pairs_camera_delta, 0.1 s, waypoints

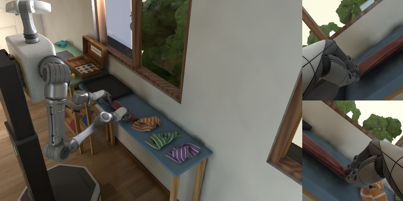R -157 114 1793, 38 46 80, 59 -79 18, 0, tips 17 41 135, 27 54 135, 7 54 136, -11 47 60. L -296 14 1934, 46 52 72, -71 70 -5, 0, tips 17 -41 135, 26 -54 136, 7 -53 137, -11 -47 60. Base. Camera 1137, 3 -83 -56

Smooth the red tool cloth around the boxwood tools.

R: position x=+0 y=+4 z=+3 rotation rx=+0.5 ry=+0.4 rz=-0.6 grip=+1 thumb thumb_x=+1 thumb_y=+13 thumb_z=-4 index index_x=-3 index_y=-7 index_z=-3 middle middle_x=-1 middle_y=-6 middle_z=-4 ring ring_x=+0 ring_y=+0 ring_z=+0 | L: position x=-1 y=+4 z=+2 rotation rx=+0.4 ry=+0.5 rz=-0.4 thumb thumb_x=+2 thumb_y=-16 thumb_z=-5 index index_x=-2 index_y=+7 index_z=-3 middle middle_x=-1 middle_y=+8 middle_z=-4 ring ring_x=+0 ring_y=+0 ring_z=+0 | base forward=+0 left=+0 turn_left=+0.0
